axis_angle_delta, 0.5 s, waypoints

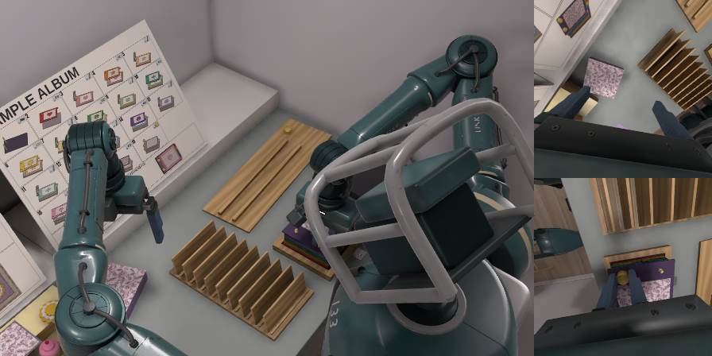R 305 -192 67, 1 0 -100, 99 11 1, 20. L 545 77 154, -13 -3 -99, -84 -53 13, 110. Base. Camera -120 503 1037, 45 -55 -70, -77 -63 0

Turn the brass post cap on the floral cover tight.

right position: 0.1 0.0 0.0; rotation: 0.63 0.07 -0.77 0.2; gripper: 3.5
left position: 0.0 0.0 0.0
